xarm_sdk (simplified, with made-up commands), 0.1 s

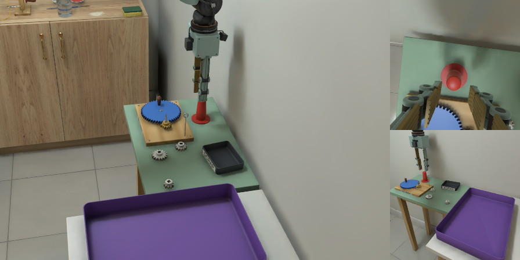R 1047 212 928, 1 0 -100, 0 -100 0, 52. Camera 610 -1239 1830, 23 78 -58, 97 -25 5
arm.set_servo_cartesian([1046.6, 212.1, 927.8, -179.9, -0.3, -0.1])
arm.set_gripper_position(249)

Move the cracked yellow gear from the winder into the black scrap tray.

arm.set_servo_cartesian([1010.8, 198.9, 936.8, -180.0, 0.1, -0.1])
